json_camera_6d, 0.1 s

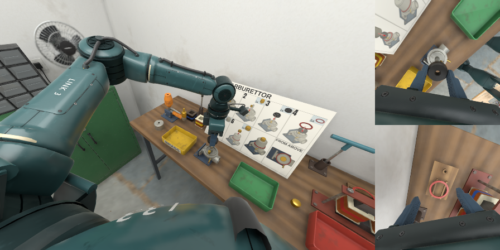R 675 200 402, -1 74 68, -18 67 -72, 82. L 101 53 497, 0 74 67, -19 66 -73, 42. Base. Camera 525, 0 -74 -68
{"right": {"position": [0.675, 0.200, 0.402], "rotation": [0.984, 0.129, -0.126, -0.180, 0.666, -0.724], "gripper": 0.082}, "left": {"position": [0.101, 0.053, 0.497], "rotation": [0.982, 0.125, -0.145, -0.191, 0.660, -0.726], "gripper": 0.042}, "base": [0.000, 0.000, 0.000]}

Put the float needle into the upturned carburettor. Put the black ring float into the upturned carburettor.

{"right": {"position": [0.679, 0.220, 0.420], "rotation": [0.984, 0.122, -0.130, -0.178, 0.669, -0.722], "gripper": 0.082}, "left": {"position": [0.101, 0.053, 0.497], "rotation": [0.982, 0.125, -0.145, -0.191, 0.660, -0.727], "gripper": 0.039}, "base": [0.000, 0.000, 0.000]}
